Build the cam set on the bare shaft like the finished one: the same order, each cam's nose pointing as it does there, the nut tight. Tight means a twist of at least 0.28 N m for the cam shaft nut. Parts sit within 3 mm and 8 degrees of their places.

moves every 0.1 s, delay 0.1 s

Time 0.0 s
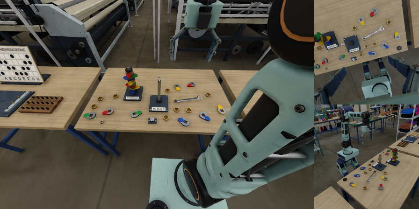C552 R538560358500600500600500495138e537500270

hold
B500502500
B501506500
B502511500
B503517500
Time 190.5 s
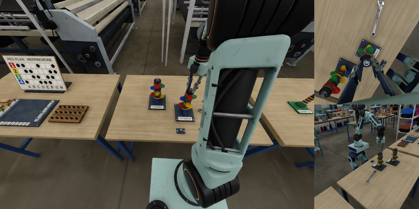C552 R555611371500600500578500437028e532507293

R500500500500441500500
R500500500500442500500
R500500500500442500500
R500500500500441500500
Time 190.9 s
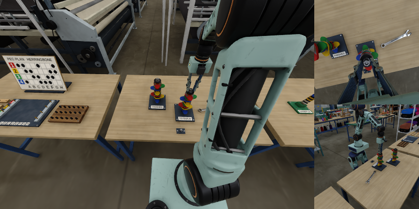C552 R555611371500600500598500520028e536506292

R500500500500441501500
R500500500500441501500
R500499500500441500500
R500499500500441500500
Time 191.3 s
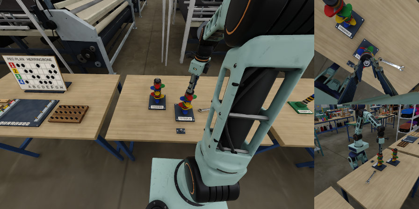C552 R555611371500600500556500583028e538506292

R500500500500441500500
R500501500500444501500
R500500500500457500500
R500500500500472500485
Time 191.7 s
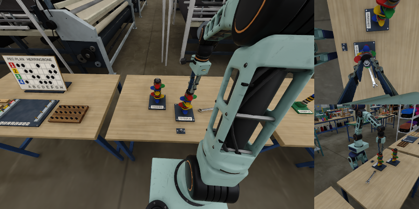C552 R555611371500600500475500597028e541506292

R500500500500487500500
R500500500500496500500
hold
R500500500
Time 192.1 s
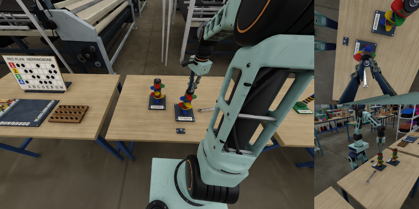C552 R555611371500600500459500591018e542506291

hold
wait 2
R500500500500513500500
R500500500500527500500
R500500500500542500500
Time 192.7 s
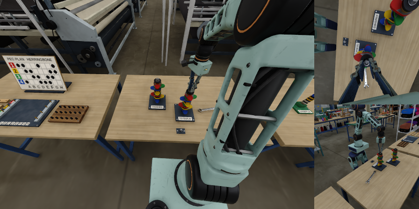C552 R555611371500600500471500596018e542506291

R500500500500553500500e491500501
R500500500500558500500
R500500500500558499500
R500500500500559499500
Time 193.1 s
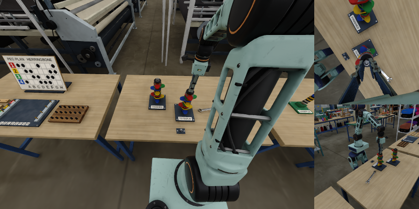C552 R555611371500600500547500588018e538506292

R500500500500558500500
R500500500500559500500
R500500500500559500500
R500500500500558500500
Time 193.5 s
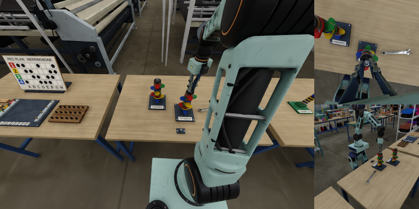C552 R555611371500600500598500520018e536506292

R500500500500558499500
R500500500500559500500e489503503
R500500500500559500500
R500500500499558499500
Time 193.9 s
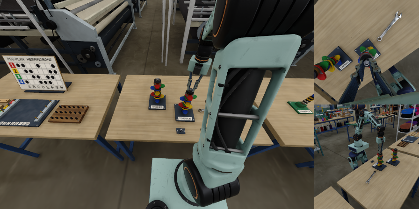C552 R555611371500600500578500438018e531507293

R500500500499559500500
R500501500500559500500
R500501500500559499500
R500501500499559499500
